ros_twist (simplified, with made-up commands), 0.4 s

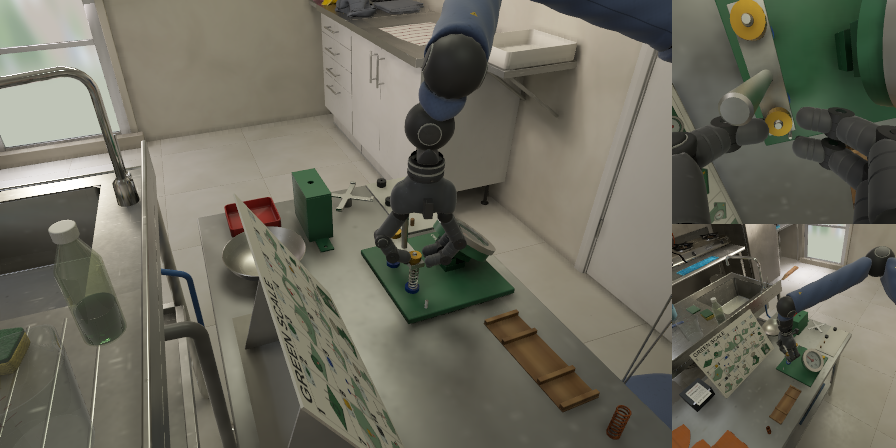R 796 -217 92, 1 0 -100, -96 29 -1, 23, tips 0 -25 160, 15 20 160, -15 19 160. Base. Camera 1149 415 650, -25 -80 -55, -95 32 -3

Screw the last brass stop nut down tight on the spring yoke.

twist: {linear: {x: 0.035, y: -0.020, z: 0.002}, angular: {x: 0.00, y: 0.00, z: 0.00}}
gripper: {position: 0.018}
thumb: {thumb_x: 0.000, thumb_y: 0.003, thumb_z: -0.002}
index: {index_x: 0.000, index_y: 0.000, index_z: 0.000}
middle: {middle_x: 0.000, middle_y: 0.000, middle_z: 0.000}
cmd_vel: {linear: {x: 0.001, y: 0.001}, angular: {z: 0.005}}
